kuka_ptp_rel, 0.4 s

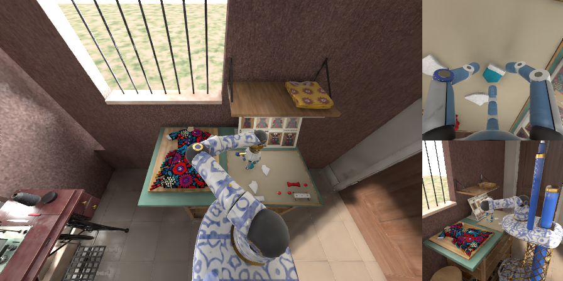R joints -44 93 -80 115 97 83 -49, 456 -85 48, -1 1 -100, 92 -40 -1, 54, tips 0 -35 146, 30 18 146, -30 18 147. Torso joints 594. Base. Head 0 52. Camera 16 151 832, 62 0 -78, 0 -100 0

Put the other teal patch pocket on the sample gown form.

PTP_REL {A1 2.72, A2 0.00, A3 0.25, A4 -1.21, A5 0.16, A6 -0.27, A7 -3.32}
GRIP(53.9)
